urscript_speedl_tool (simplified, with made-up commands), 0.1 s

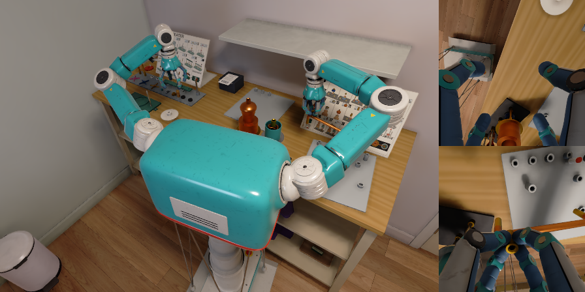R 328 691 876, 9 99 -6, 13 -7 -99, 7, tips 0 -11 122, 10 0 123, 0 10 123, -11 0 122. L -250 621 1063, 0 100 0, -51 0 86, 80, tips 0 47 123, 47 0 123, 0 -46 123, -47 0 123. Base. Camera 1798, -5 70 71, 100 8 0

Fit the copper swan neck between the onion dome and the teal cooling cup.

right: speedl(in_tool([-0.166, -0.072, -0.127, -0.04, -0.01, 0.25]), a=5)
right: rq_move(255)
right: set_thumb([0.000, 0.000, 0.000])
right: set_index([0.000, 0.000, 0.000])
right: set_middle([0.000, 0.000, 0.000])
right: set_ring([0.000, 0.000, 0.000])
left: speedl(in_tool([0.000, 0.000, 0.000, 0.00, 0.00, 0.00]), a=5)
left: rq_move(93)
left: set_thumb([0.000, 0.000, 0.000])
left: set_index([0.000, 0.000, 0.000])
left: set_middle([0.000, 0.000, 0.000])
left: set_ring([0.000, 0.000, 0.000])
set_base([0.000, 0.000, 0.00])
